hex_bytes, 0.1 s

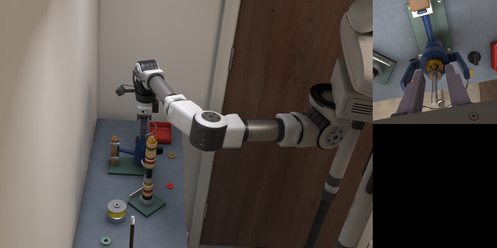R -39 1018 1435, 1 100 0, -3 0 100, 30. Camera 1189, 6 56 82, 99 -10 0

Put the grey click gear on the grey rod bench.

800800800800800800F99
